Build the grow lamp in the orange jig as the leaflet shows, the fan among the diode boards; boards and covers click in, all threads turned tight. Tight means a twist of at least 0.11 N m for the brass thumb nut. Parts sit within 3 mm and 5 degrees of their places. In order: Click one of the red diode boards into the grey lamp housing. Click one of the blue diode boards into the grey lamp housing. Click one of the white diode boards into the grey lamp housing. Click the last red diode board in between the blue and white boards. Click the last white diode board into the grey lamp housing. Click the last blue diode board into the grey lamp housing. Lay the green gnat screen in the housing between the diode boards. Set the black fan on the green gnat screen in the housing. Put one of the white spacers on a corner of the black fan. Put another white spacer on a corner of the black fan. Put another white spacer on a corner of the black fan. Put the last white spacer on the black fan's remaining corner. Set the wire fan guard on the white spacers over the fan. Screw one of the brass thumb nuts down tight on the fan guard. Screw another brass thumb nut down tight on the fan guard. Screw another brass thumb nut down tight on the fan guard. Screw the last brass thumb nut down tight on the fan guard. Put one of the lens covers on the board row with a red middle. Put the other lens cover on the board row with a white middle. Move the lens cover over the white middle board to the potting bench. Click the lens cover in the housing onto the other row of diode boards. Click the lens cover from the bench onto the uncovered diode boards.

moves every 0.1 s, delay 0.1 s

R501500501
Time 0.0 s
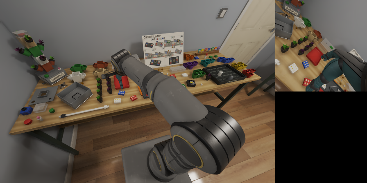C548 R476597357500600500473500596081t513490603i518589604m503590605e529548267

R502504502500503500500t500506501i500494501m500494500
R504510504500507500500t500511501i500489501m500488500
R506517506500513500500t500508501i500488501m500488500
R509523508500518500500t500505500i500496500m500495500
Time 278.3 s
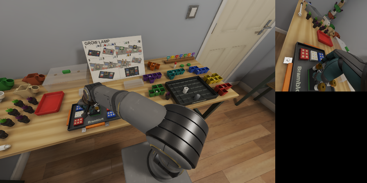C548 R437619325500600500410500543019t512520604i513565606m505537563e520548269

R508499488i500496500
R494498484i500495499
R483500486i501494499
R475501491i501497499
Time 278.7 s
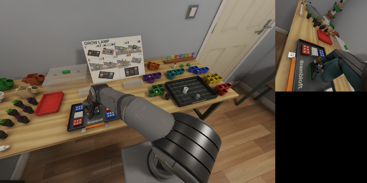C548 R439619322500600500410500544014t512520604i512557605m505537563e519549263

R479501502
R491499514i499510502
R507497518i500507502
R519498516i499506501e510498505
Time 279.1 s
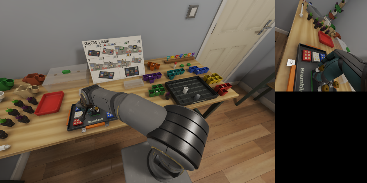C548 R433620322500600500410500543015t512520604i513558605m505537563e519549270

R523500509i499503500e509498493
R520501497i499498500
R508499488i500495500
R494499484i501495500
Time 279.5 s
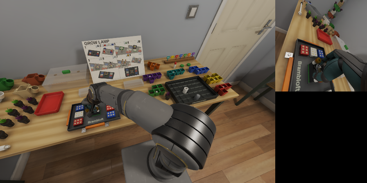C548 R439620324500600500410500543018t512520604i512565606m505537563e520548267

R483499487i502493499e494501499
R476500491e490501509
R478500502e489501515
R487500514i499510502e489502514
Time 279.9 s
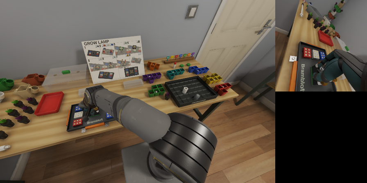C548 R435620320500600500410500543011t512520604i514550603m505537563e518549265

R495500516i499507501e492502509
Ri499505501
Ri499501500
R501499501i500499500
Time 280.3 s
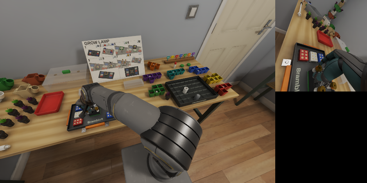C548 R432620324500600500410500543016t513520604i513561605m505537563e515549268

Ri500498500
Ri500498500
R503499503
R506499506
R512499506
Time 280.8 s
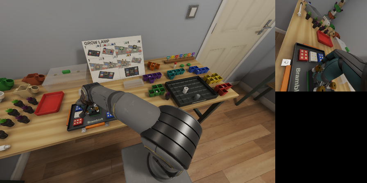C548 R432619324500600500410500543015t512520604i513559605m505537563e515549268

R519499504e515496502
R521500499e512498491
R518500492e505500479
R507499487e500502479
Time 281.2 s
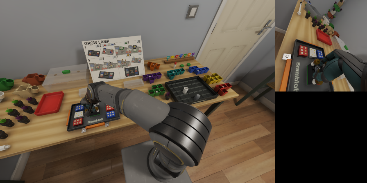C548 R439620325500600500410500543015t512520604i513559605m505537563e520549267

R494499485e497502486
R483500488
R477501494
R481500504i500507501
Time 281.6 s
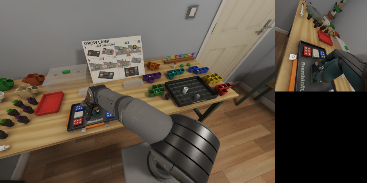C548 R436619320500600500410500543012t512520604i513551604m505537563e518549265

R492499514i499510502
R506498517i499509501
R519498517i499507501e511497507
R524500508500500500500
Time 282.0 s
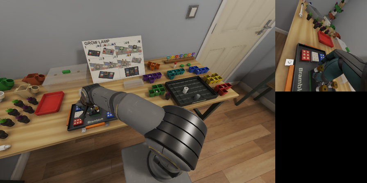C548 R434619324500600500410500543017t513520604i513563606m505537563e519549269

R521501497i499498500
R508500488i500496500
R494499484i500495499
R482499487i501494499
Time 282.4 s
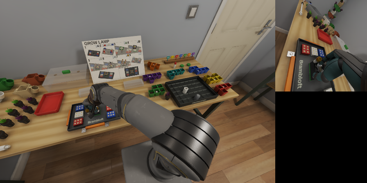C548 R440620323500600500410500543018t512520604i511564606m505537563e520549263

R474500492i501497500e489501510
R478500504e488501515
R490500515i499508502e491501513
R505498518i499507501e504499514
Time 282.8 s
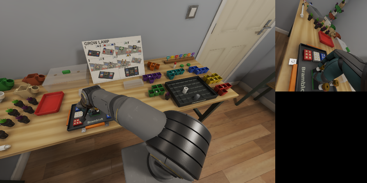C548 R433620321500600500410500543013t512520604i513554605m505537563e516549267

R518498516i499506501e514497510
R524500508e515497499
R522501497i500499500
R511499489i500497499
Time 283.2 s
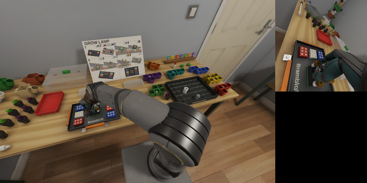C548 R438620325500600500410500543018t513520604i512564606m505537563e520548267

R497498485i501496499
R484499487i501496499
R475500492i501498500e490501509
R475500501i500505501e487502514
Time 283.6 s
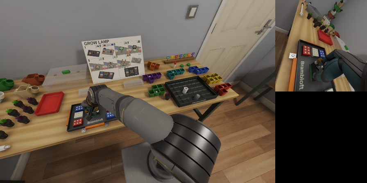C548 R437620321500600500410500543012t512520604i513551603m505537563e518549265

R485500512i499510502
R495500516i499509502
R500499511
Ri500501500
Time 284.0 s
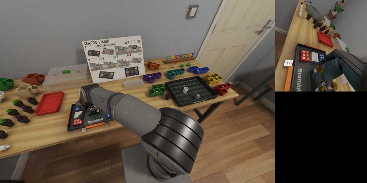C548 R432620324500600500410500543016t513520604i513560606m505537563e515550268

Ri500498500
hold
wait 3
R501500502
hold
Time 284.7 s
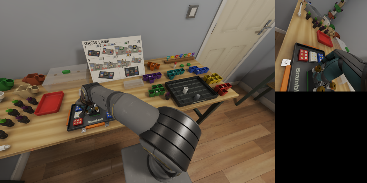C548 R432619324500600500410500543015t512520604i513559606m505537563e515550268

hold
hold
R500501502500505500500t500502500i500496499
R499502503500509500500t500505500i500493500
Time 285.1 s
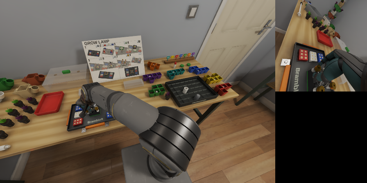C548 R432620324500600500410500544015t512520604i513558606m505537563e514550267

R499502502500510500500
R500501502500507500500t500504500i500495500
Rt500504500i501493500
Rt500504500i500498499
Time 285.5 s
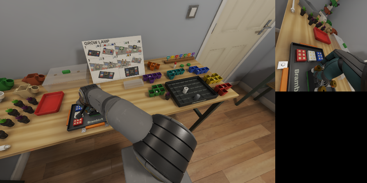C548 R432620325500600500415500553007t513525604i513553606m505537563e512551264

Rt500501500i500497499
Rt502514495i503484493m500500498
Rt503527487i506471485m500500497
Rt505536480i508463477
R500500500m500500497
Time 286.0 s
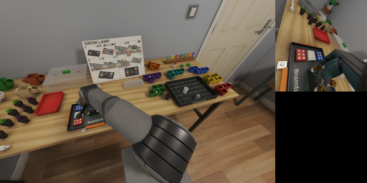C548 R432620325500600500415500553003t513528604i513550605m505537560e512551264

Rm500500497
Ri508467479
Rm500500497
Re504498505
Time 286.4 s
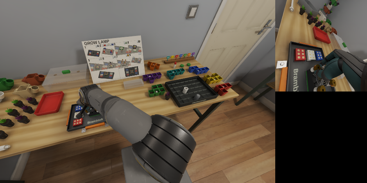C548 R432621325500600500415500553002t512528604i513548605m506537557e511551264

Re507497508
R499499498t504524489i505477488m500500499
R499499497t501506498i501494498m500500501
R498498496t501499500i500501500e504499503
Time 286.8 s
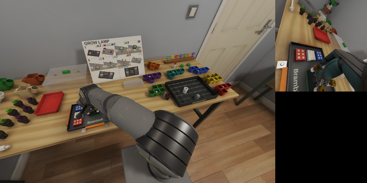C548 R432620325500600500415500553003t511527604i513549605m506537556e513550266

Rt501499500i500501500e504499503
R499498498499502501500t502499500i500501500
R499498499499507501500t502499500i500501500
R500498499500513500500t502494500i500506500m500500501
